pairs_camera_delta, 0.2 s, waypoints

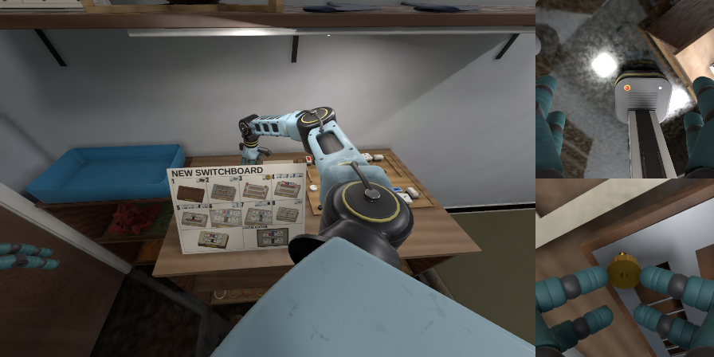R -75 -51 832, -5 68 73, -36 68 -64, 21, tips 19 -19 109, 19 18 108, -19 15 109, -19 -17 107. L -465 192 308, 0 70 72, 58 -58 57, 112, tips 19 66 131, 19 -66 131, -19 -66 131, -19 66 131. Base. Head -54 46. Camera 626, 0 -70 -72

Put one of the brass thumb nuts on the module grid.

R: position x=+2 y=+5 z=+8 grip=-15 thumb thumb_x=+0 thumb_y=+2 thumb_z=-1 index index_x=+0 index_y=-3 index_z=-1 middle middle_x=+0 middle_y=+0 middle_z=+0 ring ring_x=+0 ring_y=+0 ring_z=+0 | L: position x=+0 y=+0 z=+0 | base forward=+0 left=+0 turn_left=+0.0 | head pan=+0.2 tilt=+0.0
